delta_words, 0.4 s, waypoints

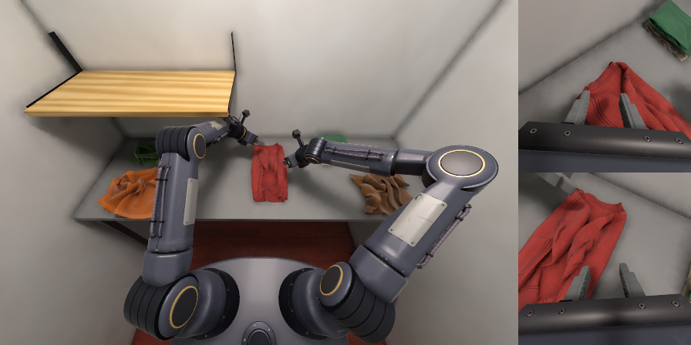R 141 589 531, -23 80 55, 85 -11 51, 44. L -2 594 659, 63 70 33, 62 -20 -76, 44. Base. Head 0 52. Camera 1468, 0 79 61, 100 0 0

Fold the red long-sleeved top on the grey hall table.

R left 19 down 17 away 128 ccw 25 tipleft 12 L left 11 down 22 away 33 tipaway 7 cw 16 tipleft 3 B500500500 E501499
